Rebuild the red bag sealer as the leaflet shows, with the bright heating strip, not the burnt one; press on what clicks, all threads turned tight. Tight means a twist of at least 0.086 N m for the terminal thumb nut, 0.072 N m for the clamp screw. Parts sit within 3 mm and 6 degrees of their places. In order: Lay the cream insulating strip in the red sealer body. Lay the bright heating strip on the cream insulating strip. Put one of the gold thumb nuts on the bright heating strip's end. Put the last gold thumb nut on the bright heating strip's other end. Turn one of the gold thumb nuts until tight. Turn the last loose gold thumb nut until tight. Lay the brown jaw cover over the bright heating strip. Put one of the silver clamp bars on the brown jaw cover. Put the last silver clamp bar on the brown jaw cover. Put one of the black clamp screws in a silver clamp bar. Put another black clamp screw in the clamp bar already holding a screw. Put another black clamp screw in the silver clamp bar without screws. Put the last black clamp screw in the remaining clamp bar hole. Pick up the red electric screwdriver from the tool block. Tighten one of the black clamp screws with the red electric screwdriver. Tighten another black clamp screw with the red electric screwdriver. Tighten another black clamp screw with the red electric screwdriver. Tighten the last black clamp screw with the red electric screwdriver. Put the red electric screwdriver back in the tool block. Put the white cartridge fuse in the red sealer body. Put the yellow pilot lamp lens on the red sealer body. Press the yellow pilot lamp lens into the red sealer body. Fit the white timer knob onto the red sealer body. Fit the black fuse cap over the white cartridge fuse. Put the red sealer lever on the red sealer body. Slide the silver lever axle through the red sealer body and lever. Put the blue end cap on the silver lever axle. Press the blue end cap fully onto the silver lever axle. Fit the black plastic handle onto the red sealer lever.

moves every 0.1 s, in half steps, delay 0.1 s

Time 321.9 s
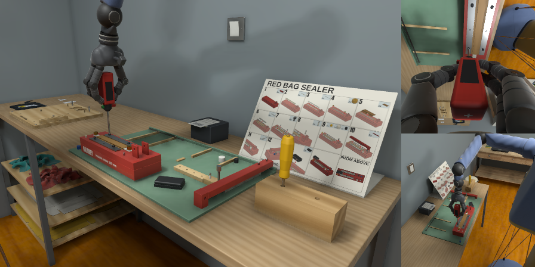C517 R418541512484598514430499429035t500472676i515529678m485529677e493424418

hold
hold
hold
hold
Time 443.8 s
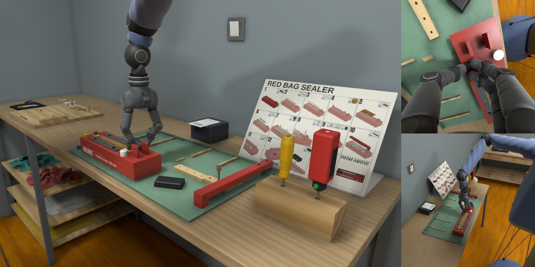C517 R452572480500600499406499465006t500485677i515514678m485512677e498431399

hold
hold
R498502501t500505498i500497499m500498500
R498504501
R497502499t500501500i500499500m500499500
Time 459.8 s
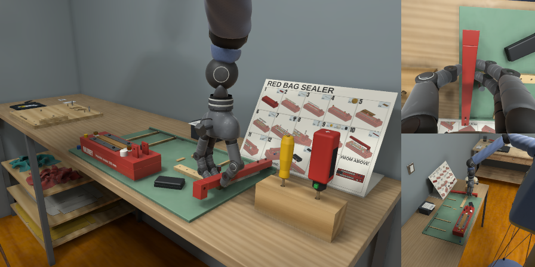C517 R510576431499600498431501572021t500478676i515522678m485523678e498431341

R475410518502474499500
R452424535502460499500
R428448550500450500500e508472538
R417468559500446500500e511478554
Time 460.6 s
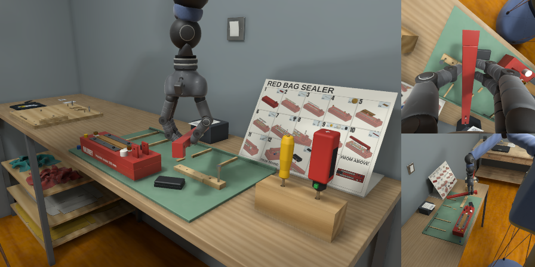C517 R484556449500600499401500516021t500478676i515522678m485522678e501420358

R412482562503446501500e504498573
R411484560503446501500e501496576
R413484561503446501500e499494580
R412484562504446500500e496498579
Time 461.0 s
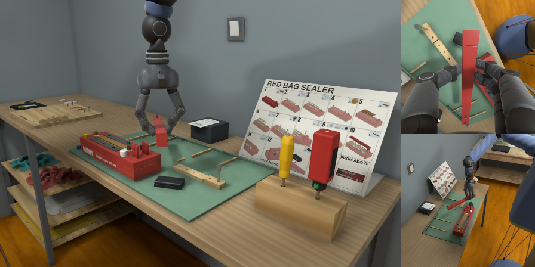C517 R463554463500600499405500469021t500478676i515522678m485522678e501419377

R413484561504446500500e492496585
R417490555503450501500e490498584
R427496548503456501500
R449510532503470501500
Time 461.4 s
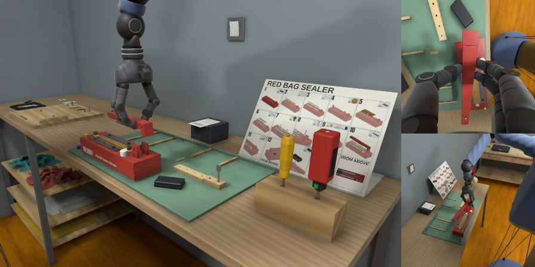C517 R447552474501600500421501439021t500478676i515522678m485522678e499418396

R472520517503482501500
R489514505
R496502502
hold
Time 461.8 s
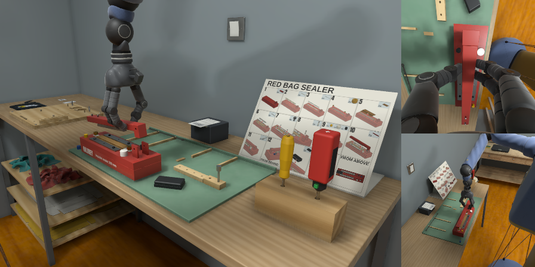C517 R442556478501600500429501430021t500478676i515522678m485522678e498420400

R496496502
R496496502501500502500
hold
hold
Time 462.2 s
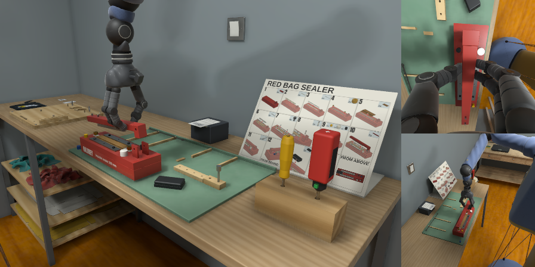C517 R442556478501600501428501430021t500478676i515522678m485522678e498420400

hold
hold
hold
Rm500475489
hold
R496498500
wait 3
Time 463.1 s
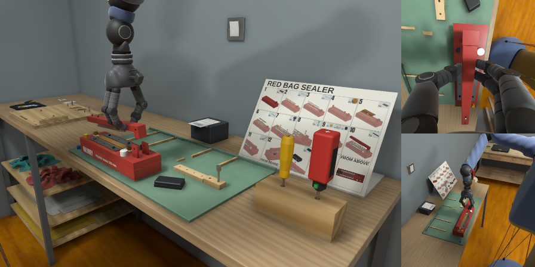C517 R442556478501600501428501430021t500478676i515522678m485522678e498421400

hold
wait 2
R498500501503500512500
R498506501505502522500
R499508498504502518500
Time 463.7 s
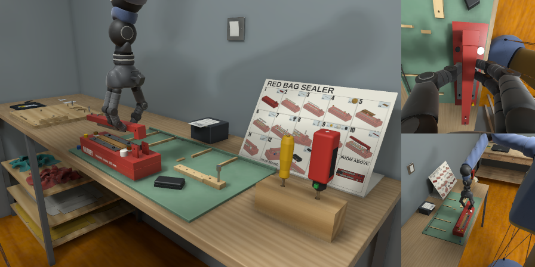C517 R442557478493600502428496431021t500478676i515522678m485522678e499423395

R499506498
R496502502
hold
hold
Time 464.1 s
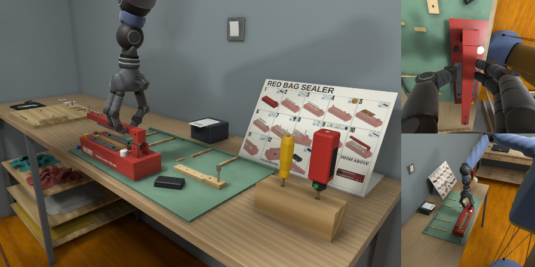C517 R442558478490599502428494431021t500478676i515522678m485522678e499424393

hold
hold
R497496499
R497496499
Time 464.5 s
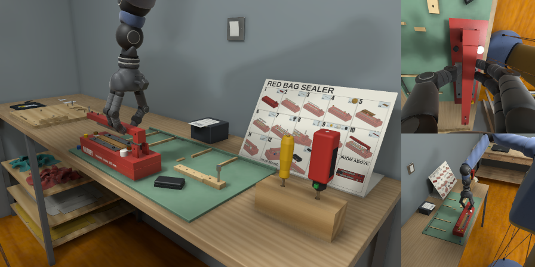C517 R442558478490599502428494431021t500478676i515522678m485522678e499424393

R497496499
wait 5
R496500502
R496502502t500527488m500474488
R496502502
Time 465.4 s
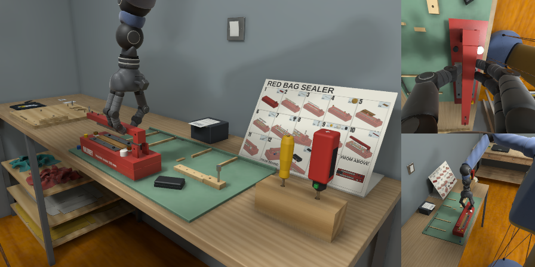C517 R442559478490599502428494431021t500478676i515522678m485522678e499425393

R497498503
R499498503
hold
hold
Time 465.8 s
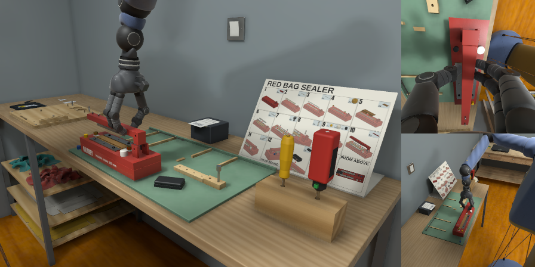C517 R442560478490599502428494431021t500478676i515522677m485522678e499425393

R496496500
R495498498
R495498498
hold
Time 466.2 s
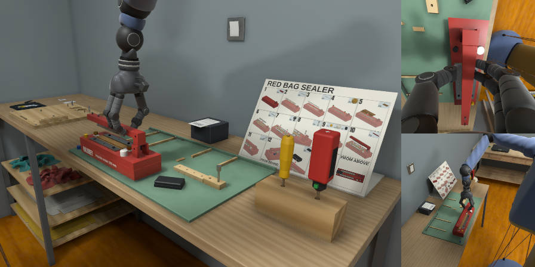C517 R442560478490599502428494431021t500478676i515522677m485522678e499426393

R496496500
R496498500
hold
R498498501
R499498503
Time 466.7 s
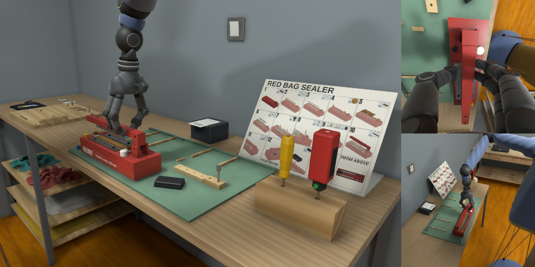C517 R442560478490599502428494431021t500478676i515522677m485522678e499426393

hold
hold
hold
R496498500
hold
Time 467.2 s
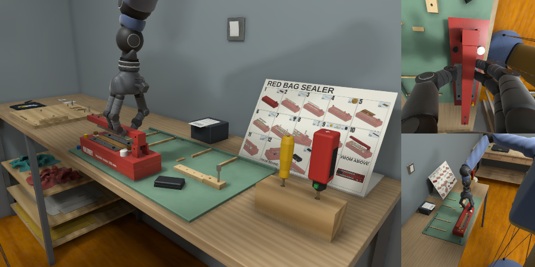C517 R442561478490599502428494431021t500478676i515522677m485522678e499426393

hold
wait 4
R498504501502500499500
R497512499504500498500
R497518499504500498500
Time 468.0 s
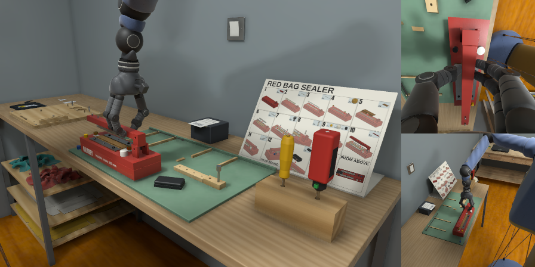C517 R442562478491600503428495431021t500478676i515522677m485522678e499428393

R496518500504500498500e499510498
R496516500504500498500e499508498
R496514500504500498500e499512494
R497510499e500516489
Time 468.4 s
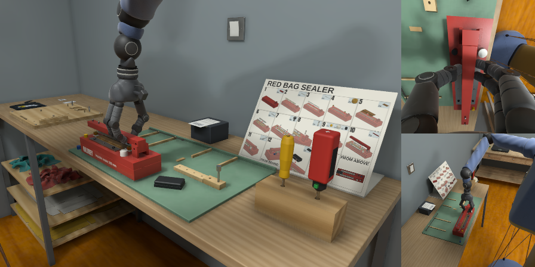C517 R442566478493600504428498431021t500478676i515522677m485522678e499430394

R497506499
R497504499
R498504501
hold
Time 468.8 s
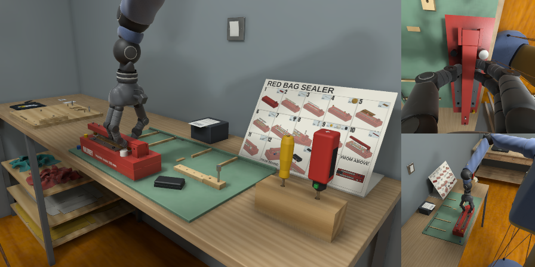C517 R442569477493600505428498431021t500478676i515522677m485522678e499432394

hold
hold
hold
R496498500503500501500
R496498502
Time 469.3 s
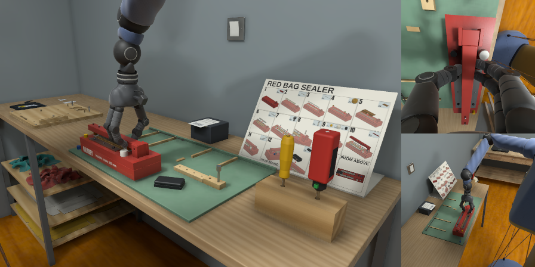C517 R442569478493600505428499431021t500478676i515521677m485522678e499432393

hold
hold
hold
R496500502
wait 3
R497502499500500500500t500514495i500488497m500486495
Rt500500501i500499500m500499500
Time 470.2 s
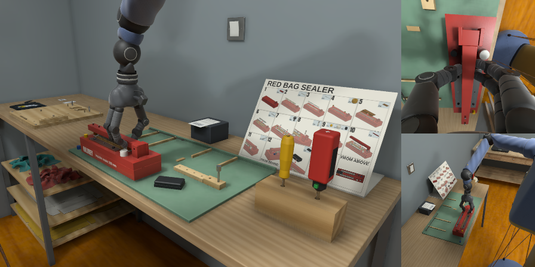C517 R442569478493600505428499431021t500478676i515521677m485522678e499432394

Rt500499500i500501500m500501500
Rt500498500i500503500m500503500
Rt500497499i500503500m500504500
Rt500494500i500506500m500506500
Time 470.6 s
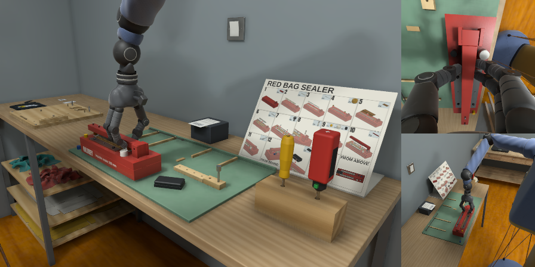C517 R442570478493600505428499431027t500475677i515524678m485524678e499432393

R496498502t500494500
Rt500496500m500503500
Ri500503501
hold
